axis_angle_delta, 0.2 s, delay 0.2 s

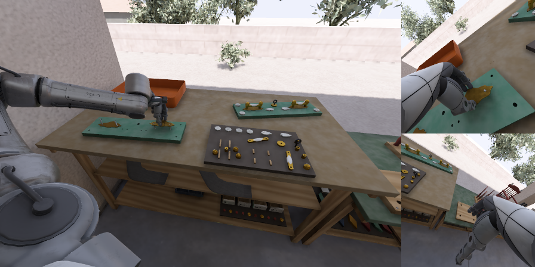R 501 -451 254, 0 0 -100, 100 0 0, 104, tips 9 -10 133, 25 112 135, 7 113 135, -11 113 131. L 576 503 65, 0 -1 -100, -92 -40 0, 31, tips 15 -28 134, 26 -74 135, 6 -76 135, -11 -46 60. Base. Head 29 39. Camera 128 43 483, 68 38 -63, 49 -87 0

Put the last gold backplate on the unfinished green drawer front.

right position: 0.0 0.0 0.0
left position: 0.0 0.0 -0.9; rotation: -0.58 -0.81 0.07 0.1; gripper: 1.6; thumb: 0.1 -1.7 -0.5; index: -0.1 0.8 -0.2; middle: 0.0 0.7 -0.2; ring: 0.0 0.0 0.0
head: -0.1 0.0
